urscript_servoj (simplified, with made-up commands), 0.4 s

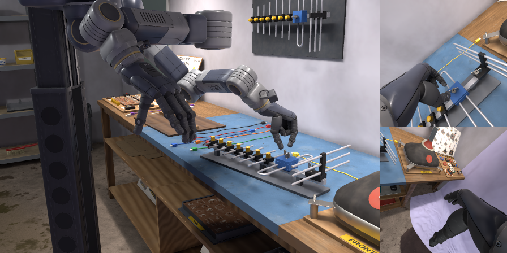R joints 5 88 86 124 -55 -105 -103, 291 -461 264, 0 0 -100, 94 -34 0, 96, tips 15 -12 123, 21 106 124, 4 106 125, -13 107 122, -28 104 102. L joints -21 52 -45 55 -8 -88 83, 585 -75 118, 10 0 -99, -89 -45 -9, 6, tips 15 -32 124, 16 -62 125, 7 -44 74, -10 -41 65, -21 -40 59. Torso joints 581. Base. Camera 412 -1166 452, -9 96 -24, 100 9 -4
right: servoj([0.0847, 1.5440, 1.5092, 2.1662, -0.9577, -1.8246, -1.8005])
right: rq_move(0)
right: set_thumb([0.015, -0.012, 0.123])
right: set_index([0.021, 0.106, 0.124])
right: set_middle([0.004, 0.106, 0.125])
right: set_ring([-0.013, 0.107, 0.122])
right: set_little([-0.028, 0.104, 0.102])
left: servoj([-0.3678, 0.9112, -0.7777, 0.9530, -0.1363, -1.5308, 1.4447])
left: rq_move(239)
left: set_thumb([0.015, -0.032, 0.124])
left: set_index([0.016, -0.062, 0.125])
left: set_middle([0.007, -0.044, 0.074])
left: set_ring([-0.010, -0.041, 0.065])
left: set_little([-0.021, -0.040, 0.059])
set_torso([0.581])
set_base([0.000, 0.000, 0.0000])

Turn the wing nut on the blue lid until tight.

left: servoj([-0.3646, 0.9062, -0.7786, 0.9590, -0.1383, -1.5317, 1.4445])
left: rq_move(240)
left: set_thumb([0.015, -0.031, 0.124])
left: set_index([0.016, -0.061, 0.125])
left: set_ring([-0.010, -0.040, 0.066])
left: set_little([-0.021, -0.039, 0.060])
set_base([0.000, 0.000, -0.0002])
